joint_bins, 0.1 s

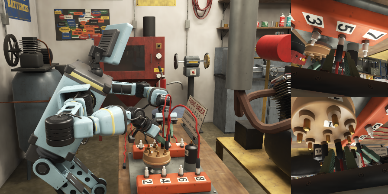R joints 125 99 -96 135 84 -46 8, 440 -356 943, 60 36 -71, -51 86 0, 25. L joints 115 -2 -90 76 98 -45 -17, 495 -234 922, 0 -72 -69, 100 0 0, 25. Torso joints 368. Base. Camera 270 -1486 1407, 9 97 -22, 100 -9 -1

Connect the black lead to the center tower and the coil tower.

129 133 131 130 134 124 124 59 130 133 130 134 128 126 130 59 128 128 128 128
